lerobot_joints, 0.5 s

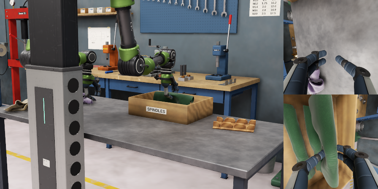R joints -4 6 95 0 -108 4, 565 -190 109, 54 0 -84, 84 1 54, 23, tips 0 -20 145, 12 20 147, -12 20 147. L joints -5 -27 123 1 -106 5, 339 203 91, 50 0 -87, -87 0 -50, 23, tips 0 21 145, 12 -19 147, -12 -19 147. Torso joints 783. Base. Camera -1129 -1249 458, 79 59 -17, 60 -80 0
{"right_j1.pos": -4.3, "right_j2.pos": 6.3, "right_j3.pos": 94.8, "right_j4.pos": 0.4, "right_j5.pos": -108.1, "right_j6.pos": 4.1, "right_grip.pos": 18, "right_thumb_x.pos": 0.0, "right_thumb_y.pos": -19.6, "right_thumb_z.pos": 145.4, "right_index_x.pos": 11.5, "right_index_y.pos": 20.4, "right_index_z.pos": 146.8, "right_middle_x.pos": -11.5, "right_middle_y.pos": 20.3, "right_middle_z.pos": 147.4, "left_j1.pos": -4.8, "left_j2.pos": -26.9, "left_j3.pos": 122.6, "left_j4.pos": 1.1, "left_j5.pos": -105.8, "left_j6.pos": 5.1, "left_grip.pos": 18, "left_thumb_x.pos": 0.0, "left_thumb_y.pos": 20.9, "left_thumb_z.pos": 145.2, "left_index_x.pos": 11.5, "left_index_y.pos": -19.2, "left_index_z.pos": 146.8, "left_middle_x.pos": -11.5, "left_middle_y.pos": -19.3, "left_middle_z.pos": 146.7, "t1.pos": 783.4, "forward.pos": 0.0, "left.pos": 0.0, "turn_left.pos": 0.0}

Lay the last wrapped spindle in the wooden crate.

{"right_j1.pos": -3.9, "right_j2.pos": 17.0, "right_j3.pos": 76.8, "right_j4.pos": 0.4, "right_j5.pos": -101.6, "right_j6.pos": 3.3, "right_grip.pos": 6, "right_thumb_x.pos": 0.0, "right_thumb_y.pos": 13.5, "right_thumb_z.pos": 128.2, "right_index_x.pos": 11.5, "right_index_y.pos": -6.0, "right_index_z.pos": 135.3, "right_middle_x.pos": -11.5, "right_middle_y.pos": -7.4, "right_middle_z.pos": 135.6, "left_j1.pos": -4.8, "left_j2.pos": -27.0, "left_j3.pos": 122.6, "left_j4.pos": 1.0, "left_j5.pos": -105.6, "left_j6.pos": 5.1, "left_grip.pos": 19, "left_thumb_x.pos": 0.0, "left_thumb_y.pos": 21.1, "left_thumb_z.pos": 145.7, "left_index_x.pos": 11.5, "left_index_y.pos": -19.5, "left_index_z.pos": 146.9, "left_middle_x.pos": -11.5, "left_middle_y.pos": -19.5, "left_middle_z.pos": 147.0, "t1.pos": 783.6, "forward.pos": -0.1, "left.pos": -0.2, "turn_left.pos": 0.0}
